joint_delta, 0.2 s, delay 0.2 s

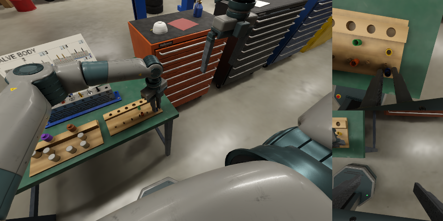R joints -16 127 20 121 -58 73 -142, 454 -397 287, 0 0 -100, 0 -100 0, 128. L joints 86 -2 -98 87 -94 82 -65, 531 -144 37, 0 0 -100, 43 -91 0, 22. Torso joints 686. Base. Camera 123 -31 582, 55 -23 -80, -39 -92 0

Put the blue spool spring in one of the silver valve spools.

L504500503500505504499478 B500500500
